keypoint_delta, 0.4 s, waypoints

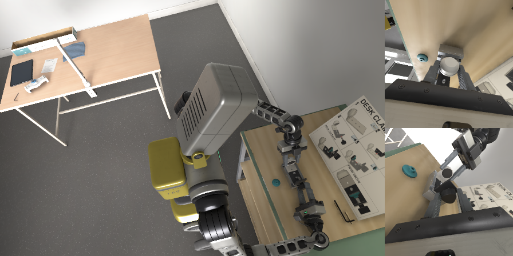R 358 1033 285, 0 10 99, 39 -92 10, 39. L 331 1029 403, 10 91 -41, 97 0 24, 44. Base. Camera 1106, -10 86 51, 99 11 0

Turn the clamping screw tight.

R517482505472487493462580491 L500500500490499497510499502 B500500500
